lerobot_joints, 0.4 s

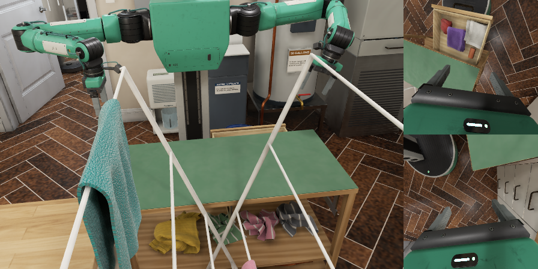R joints 90 81 -89 134 91 -91 -36, 392 -361 1008, 0 -1 -100, 100 -2 0, 100. L joints 71 101 -77 122 -71 77 -158, 367 458 998, 0 -34 -94, -7 94 -34, 98. Torso joints 652. Base. Camera 1498 -81 1531, -85 7 -53, 10 99 -4
{"right_j1.pos": 90.5, "right_j2.pos": 81.3, "right_j3.pos": -89.4, "right_j4.pos": 134.0, "right_j5.pos": 90.6, "right_j6.pos": -91.0, "right_j7.pos": -36.2, "right_grip.pos": 91, "left_j1.pos": 71.3, "left_j2.pos": 101.1, "left_j3.pos": -76.6, "left_j4.pos": 122.4, "left_j5.pos": -70.6, "left_j6.pos": 77.0, "left_j7.pos": -157.6, "left_grip.pos": 90, "t1.pos": 651.6, "forward.pos": 0.0, "left.pos": 0.0, "turn_left.pos": 0.0}

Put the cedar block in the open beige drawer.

{"done": true}
